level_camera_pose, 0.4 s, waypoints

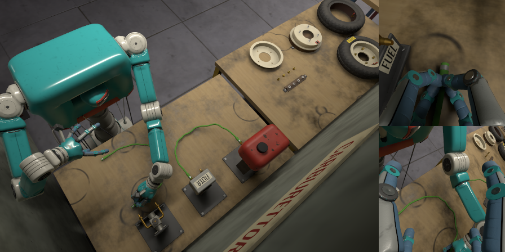R -287 856 327, 48 56 67, 78 8 -62, 126, tips 0 -73 123, 72 0 123, 0 72 123, -72 0 123. L -130 1137 130, -50 68 -54, -84 -53 12, 3, tips 0 5 117, 5 0 117, 0 -11 121, -13 0 121. Base. Camera 1164, 9 90 42, 100 -9 0
R428714332548556567578508438126t500500500i500500500m500500500r500500500 L468784283450568446416447512003t500500500i500500500m500500500r500500500 B500500500

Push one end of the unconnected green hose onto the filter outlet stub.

L474763290472568433416448483000t500481484i471500472m500536465r538500465
